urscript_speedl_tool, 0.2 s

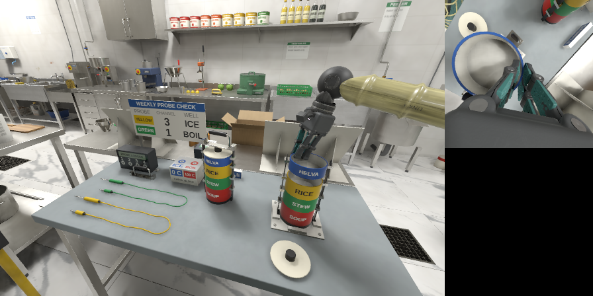R 265 284 543, -22 97 2, -12 -5 99, 8. Head -6 26. Camera 531, 0 44 90, 100 0 0

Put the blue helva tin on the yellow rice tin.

speedl(in_tool([-0.021, -0.002, 0.082, 0.00, 0.00, 0.00]), a=5)
rq_move(255)
set_head([0.00, 0.00])
